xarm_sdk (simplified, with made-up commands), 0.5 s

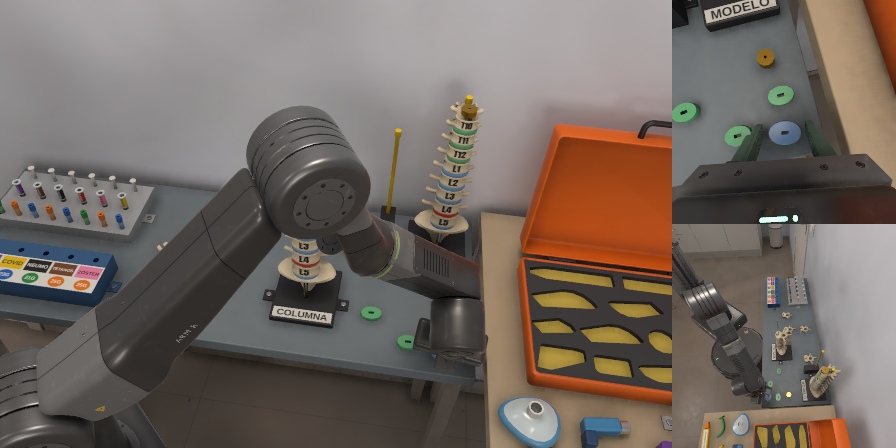R 634 -180 15, 36 22 -91, 53 -85 0, 59. Base. Camera 110 -445 903, 47 50 -72, 75 -66 3
arm.set_servo_cartesian([634.2, -179.9, 15.4, 179.8, -25.1, 31.8])
arm.set_gripper_position(457)
base.move(0.0, 0.0, 0.0)

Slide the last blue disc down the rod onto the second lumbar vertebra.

arm.set_servo_cartesian([634.1, -178.6, 37.5, 179.8, -25.1, 31.8])
arm.set_gripper_position(334)
base.move(0.1, -0.1, 0.0)
